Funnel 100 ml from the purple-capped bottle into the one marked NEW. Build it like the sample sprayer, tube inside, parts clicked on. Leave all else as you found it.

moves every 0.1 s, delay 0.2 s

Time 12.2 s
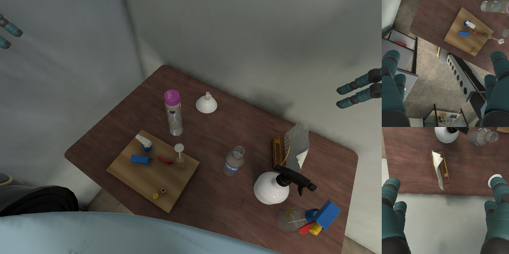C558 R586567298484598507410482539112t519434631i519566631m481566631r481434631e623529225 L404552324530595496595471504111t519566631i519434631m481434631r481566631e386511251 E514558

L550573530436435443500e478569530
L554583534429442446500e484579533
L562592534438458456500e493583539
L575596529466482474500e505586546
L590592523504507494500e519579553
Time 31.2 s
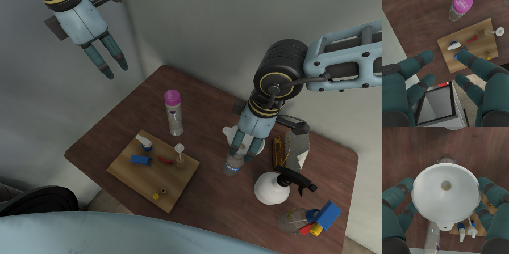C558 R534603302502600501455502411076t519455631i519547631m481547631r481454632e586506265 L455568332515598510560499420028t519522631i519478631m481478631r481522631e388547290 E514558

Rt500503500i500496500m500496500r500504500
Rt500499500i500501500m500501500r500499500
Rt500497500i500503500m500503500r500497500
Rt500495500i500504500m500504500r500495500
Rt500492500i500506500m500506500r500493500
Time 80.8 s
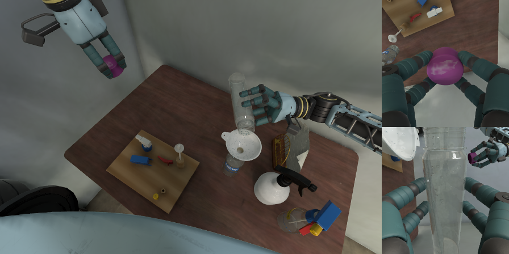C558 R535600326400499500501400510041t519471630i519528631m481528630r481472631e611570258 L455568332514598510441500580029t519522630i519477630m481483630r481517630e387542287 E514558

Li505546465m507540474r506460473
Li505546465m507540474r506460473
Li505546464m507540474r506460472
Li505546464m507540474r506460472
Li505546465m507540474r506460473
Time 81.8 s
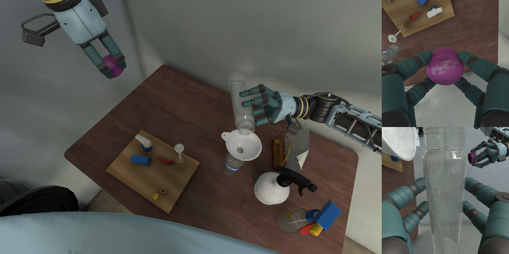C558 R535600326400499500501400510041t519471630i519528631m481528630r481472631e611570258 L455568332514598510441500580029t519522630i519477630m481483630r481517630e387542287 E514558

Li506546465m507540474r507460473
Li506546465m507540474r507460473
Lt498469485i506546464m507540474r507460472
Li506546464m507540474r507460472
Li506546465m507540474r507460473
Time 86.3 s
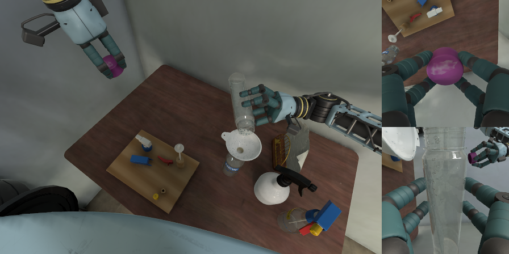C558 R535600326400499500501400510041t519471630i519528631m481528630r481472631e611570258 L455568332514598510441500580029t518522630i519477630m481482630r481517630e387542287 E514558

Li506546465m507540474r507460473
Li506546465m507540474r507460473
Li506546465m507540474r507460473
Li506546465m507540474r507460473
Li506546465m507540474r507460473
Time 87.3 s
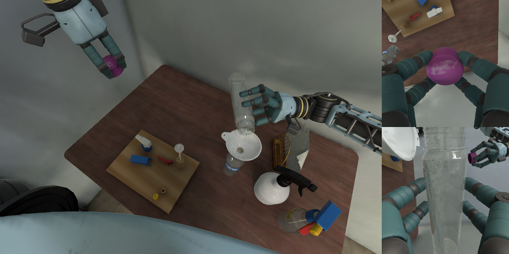C558 R535600326400499500501400510041t519471630i519528631m481528630r481472631e611570258 L455568332514598510441500580029t518522630i519477630m481482630r481517630e387542287 E514558

Li506546465m507540474r507460473
Li506546465m507540474r507460473
Li506546465m507540474r507460473
Li506546465m507540474r507460473
Li506546465m507540474r507460473
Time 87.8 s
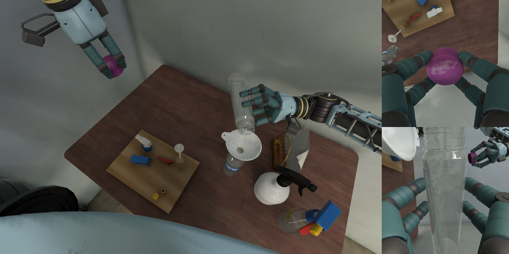C558 R535600326400499500501400510041t519471630i519528631m481528630r481472631e611570258 L455568332514598510441500580029t518522630i519477630m481482630r481517630e387542287 E514558

Li506546465m507540475r507460473
Li506546465m507540475r507460473
Li506546465m507540474r507460473
Li506546465m507540474r507460473
Li506546465m507540474r507460473
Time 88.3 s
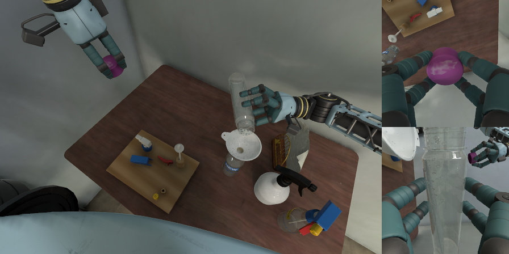C558 R535600326400499500501400510041t519471630i519528631m481528630r481472631e611570258 L455568332514598510441500580029t518522630i519477630m481482630r481517630e387542287 E514558

Li506546465m507540474r507460473
R500499499501500500500 Li506546465m507540474r507460473
R500498499502500500500 Li506546465m507540474r507460473
R500498498503500500500 Li506546465m507540474r507460473
R500497498504500500500 Li506546465m507540474r507460473
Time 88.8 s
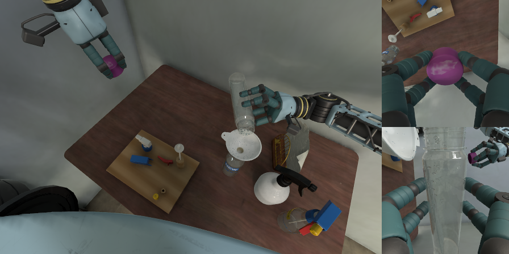C558 R535600326400499500501400509041t519471630i519528631m481528630r481472631e611570258 L455568332514598510441500580029t518522630i519477630m481482630r481517630e387542287 E514558

R500498498504500500500 Li506546465m507540474r507460473
R500498498504500500500 Li506546465m507540474r507460473
R500498498503500500500 Li506546465m507540474r507460473
R500497498503500500500 Li506546465m507540474r507460473
R500497499503500500500 Li506546465m507540474r507460473
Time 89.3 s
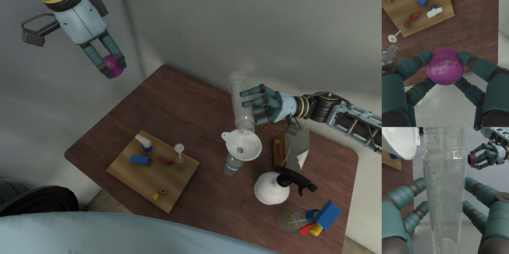C558 R535599326400499500501400505041t519471630i519528631m481528630r481472631e611570258 L455568332514598510441500580029t518522630i519477630m481482630r481517630e387542287 E514558

R500497499503500500500 Li506546465m507540474r507460473
R500498499503500500500 Li506546465m507540474r507460473
Li506546465m507540474r507460473
R500499498 Li506546465m507540474r507460473
Li506546465m507540474r507460473
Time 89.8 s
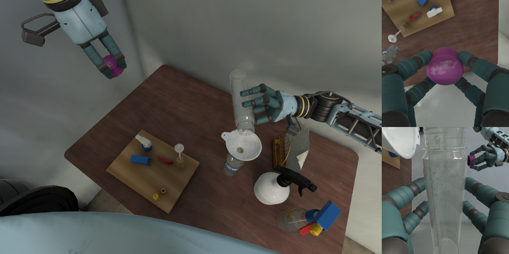C558 R535599326400500500500400501041t519471630i519528631m481528630r481472631e611570258 L455568332514598510441500580029t518522630i519477630m481482630r481517630e387542287 E514558

Li506546465m507540474r507460473
Li506546465m507540474r507460473
Li506546465m507540474r507460473
R500499499501500500500 Li506546465m507540474r507460473
Li506546465m507540474r507460473
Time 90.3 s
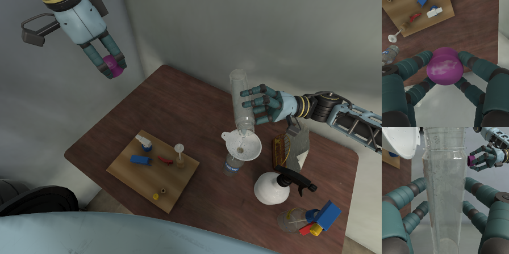C558 R535599325400500500500400501041t519471630i519528631m481528630r481472631e612570257 L455568332514598510441500580029t518522630i519477630m481482630r481517630e387542287 E514558

R500499499500500500500 Li506546465m507540474r507460473
R500500499498500500500 Li506546465m507540474r507460473
R500501499496500500500 Li506546465m507540474r507460473
R500501500495500500500 Li506546465m507540474r507460473
R500501500495500500500 Li506546465m507540474r507460473
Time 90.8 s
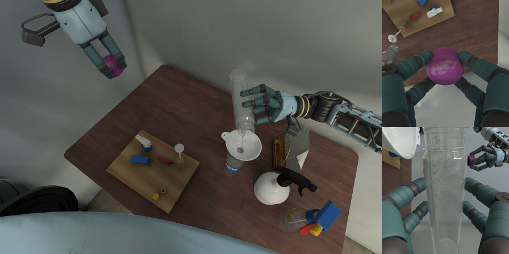C558 R535599326400500500500400501041t519471630i519528631m481528630r481472631e612570257 L455568332514598510441500580029t518522630i519477630m481482630r481517630e387542287 E514558

R500501500496500500500 Li506546465m507540474r507460473
R500501499497500500500 Li506546465m507540474r507460473
R500501499498500500500 Li506546465m507540474r506460473
Li506546465m507540474r506460473
Li506546465m507540474r506460473
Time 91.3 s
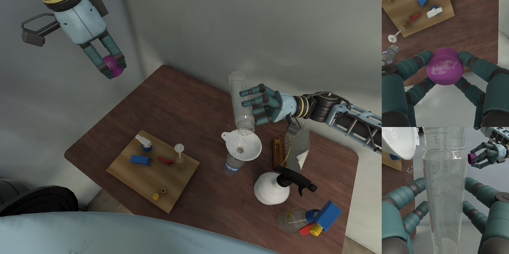C558 R535599326400500500500400508041t519471630i519528631m481528630r481472631e611570258 L455568332514598510441500580029t518522630i519477630m481482630r481517630e387542287 E514558

Li506546465m507540474r506460473
Li506546465m507540474r506460473
Li506546465m507540474r506460473
Li506546465m507540474r506460473
Li506546465m507540474r506460473
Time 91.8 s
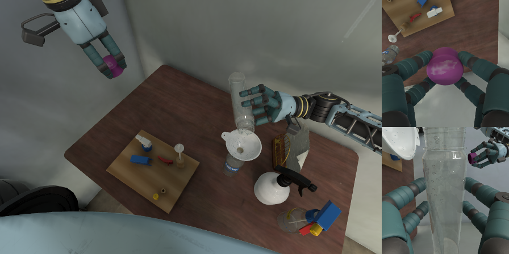C558 R535600326400500500500400508041t519471630i519528631m481528630r481472631e611570258 L455568332514598510441500580029t518522630i519477630m481482630r481517630e387542287 E514558

Li506546465m507540474r506460473
Li506546465m507540474r506460473
Li506546465m507540474r506460473
Li506546465m507540474r506460473
Li506546465m507540474r506460473
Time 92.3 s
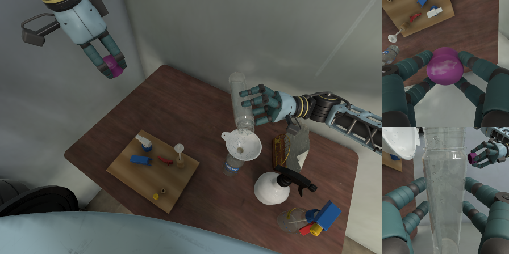C558 R535600326400500500500400508041t519471630i519528631m481528630r481472631e611570258 L455568332514598510441500580029t518522630i519477630m481482630r481517630e387542287 E514558

Li506546465m507540474r506460473
Li506546465m507540474r506460473
Li506546465m507540474r506460473
Li506546465m507540474r506460473
Li506546465m507540474r506460473
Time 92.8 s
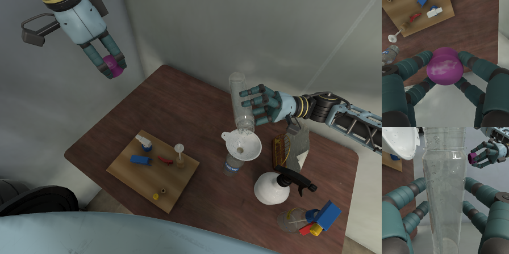C558 R535600326400500500500400508041t519471630i519528631m481528630r481472631e611570258 L455568332514598510441500580029t518522630i519477630m481482630r481517630e387542287 E514558

Li506546465m507540474r506460473
Li506546465m507540474r506460473
Li506546465m507540474r506460473
Li506546465m507540474r506460473
Li506546465m507540474r506460473
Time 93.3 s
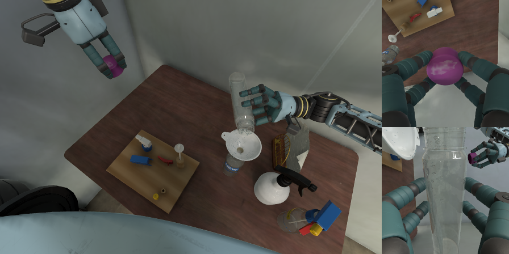C558 R535600326400500500500400508041t519471630i519528631m481528630r481472631e611570258 L455568332514598510441500580029t518522630i519477630m481482630r481517630e387542287 E514558

Li506546465m507540474r506460473
Li506546465m507540474r506460473
Li505546465m507540474r506460473
Li505546465m507540474r506460473
Li505546465m507540474r506460473
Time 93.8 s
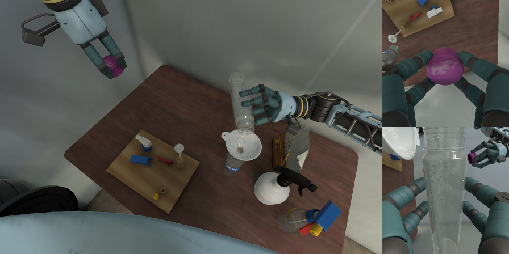C558 R535600326400500500500400508041t519471630i519528631m481528630r481472631e611570258 L455568332514598510441500580029t518522630i519477630m481482630r481517630e387542287 E514558

Li505546465m507540474r506460473
Li505546465m507540474r506460473
Li505546465m507540474r506460473
Li505546465m507540474r506460473
Li505546465m507540474r506460473
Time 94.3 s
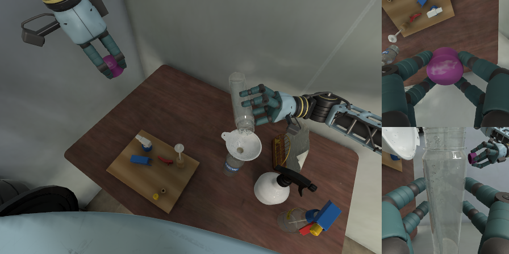C558 R535600326400500500500400508041t519471630i519528631m481528630r481472631e611570258 L455568332514598510441500580029t518522630i519477630m481482630r481517630e387542287 E514558

Li505546465m507540474r506460473
Li505546465m507540474r506460473
Li505546465m507540474r506460473
Li505546465m507540474r506460473
R500499499499500500500 Li505546465m507540474r506460473
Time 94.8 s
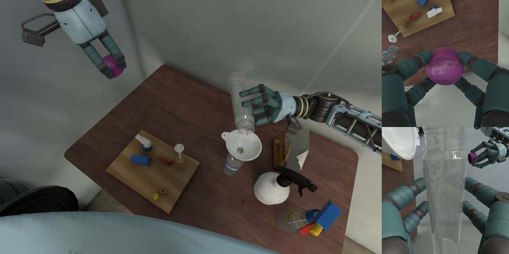C558 R535600326400500500500400508041t519471630i519528631m481528630r481472631e611570258 L455568332514598510441500580029t518522630i519477630m481482630r481517630e387542287 E514558

R500503499492500500500 Li505546465m507540474r506460473
R500506500484500501500 Li505546465m507540474r506460473
R501505503477500501500 Li505546465m507540474r506460473
R501501508473500501500 Li505546465m507540474r506460473
R501497511472500501500e492493513 Li505546465m507540474r506460473
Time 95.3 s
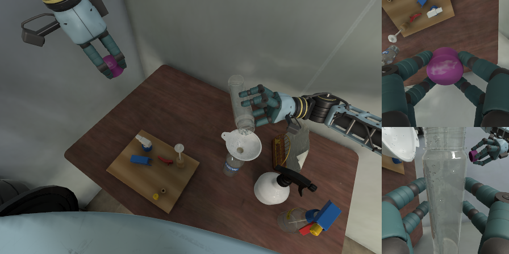C558 R535601326400499500501402518041t519471630i519528631m481528630r481472631e611570259 L455568332514598510441500580029t518522630i519477630m481482630r481517630e387542287 E514558

R500496511471500501500 Li505546465m507540474r506460473
R500495510472500501500 Li505546465m507540474r506460473
R500496508472500501500 Li505546465m507540474r506460473
R500497505472500501500 Li505546465m507540474r506460473
R500498503473500501500 Li505546465m507540474r506460473
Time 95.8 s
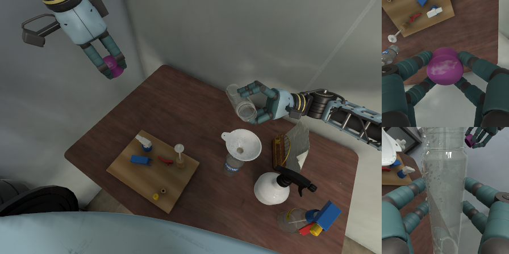C558 R535601330400498500502416555041t519471630i519528631m481528630r481472631e608569263 L455568332514598510441500580029t518522630i519477630m481482630r481517630e387542287 E514558

R500499500479500501500 Li505546465m507540474r506460473
Li505546465m507540474r506460473
Li505546465m507540474r506460473
Li505546465m507540474r506460473
Li505546465m507540474r506460473
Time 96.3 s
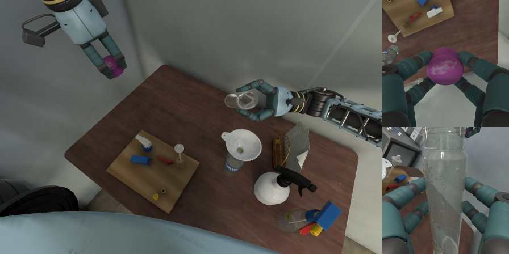C558 R535600332400497501503436577041t519471630i519528631m481528630r481472631e607567264 L455568332514598510441500580029t518522630i519477630m481482630r481517630e387542287 E514558

Li505546465m507540474r506460473
Li505546465m507540474r506460473
R499499499 L502499498i505546465m507540474r506460473
R493498499497500500500 L513497499499496500500i505546465m507540474r506460473
R485498500493499500500 L528494500497491500500i505546465m507540474r506460473
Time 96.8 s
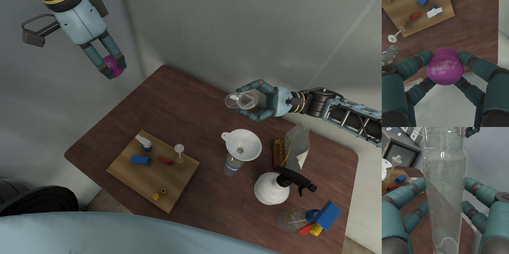C558 R535600332400497501503437577041t519471630i519528631m481528630r481472631e607567264 L455568332514598510441500580029t518522630i519477630m481482630r481517630e387542287 E514558

R473497501486498500500 L549489502495481501500i505546465m507540474r506460473
R464497502478497500500 L566486503492472503500i505546465m507540474r506460473e553475547
R458496502472496500500 L578484503491464504500i505546465m506540474r506460473
R455496502467496500500 L583484503491460505500i505546465m506540474r506460473
R453495501466496500500 L584488502492460505500i505546465m506540474r506460473e582467534
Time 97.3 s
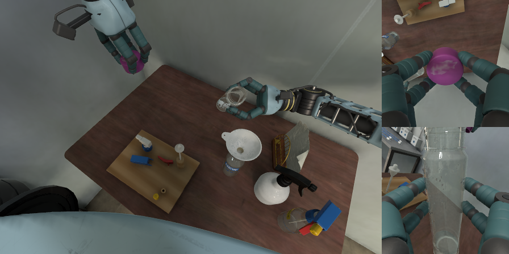C558 R526599332400497499501450587041t519471630i519528631m481528630r481472631e605567267 L470565333511599506425504566029t518522630i519477630m481482630r481517630e396538297 E514558

R452495501466496499500 L582494501493463505500i505546465m506540474r506460473e582470524
R456495501472496499500 L563508500496473504500i505546465m506540474r506460473e561482514
R463496501479497499500 L540521499498483502500i505546465m506540474r506460473e537496509
R475497500487499499500 L518523499i505546465m506540474r506460473
Li505546465m506540474r506460473
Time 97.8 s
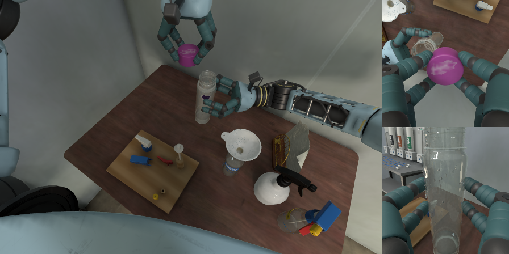C558 R508598333400496494495492600041t519471630i519528631m481529630r481472631e596566274 L500563333501600498403501523029t518522630i519477630m481482630r481517630e426526310 E514558

R494498499498500500500 Li505546465m506540474r506460473
R499499499 Li505546465m506540474r506460473
Li505546465m506540474r506460473
Li505546465m506540474r506460473
L500500499i505546465m506540474r506460473
